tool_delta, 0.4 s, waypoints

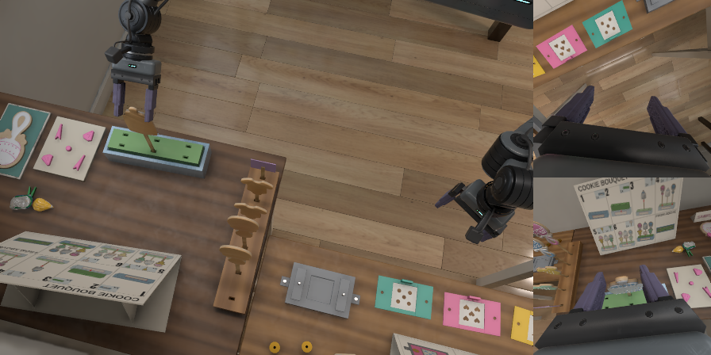R -293 919 508, -15 64 -75, -98 0 20, 60. L 430 972 276, -11 99 0, -67 -7 74, 94. Base. Camera 1194, 1 93 36, 100 -1 0

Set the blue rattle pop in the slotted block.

R501499460 L500500500 B500500500
